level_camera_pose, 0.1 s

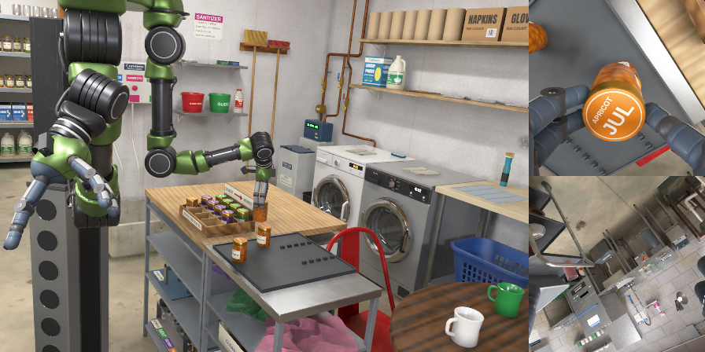R -265 245 607, 30 57 -76, 90 -43 4, 126, tips 0 -75 146, 12 74 147, -12 74 147. L 33 519 1619, 1 100 -1, 21 1 98, 42, tips 0 29 145, 12 -30 146, -12 -30 147. Base. Camera 1549, 2 25 97, 100 -8 0
R434561402530557424590457504126t500500500i500500500m500500500 L508630655501600499521501598042t500500500i500500500m500500500 B500500500

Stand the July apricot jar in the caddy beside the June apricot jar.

L494629667501600499517501599027t500485496i500512497m500512497
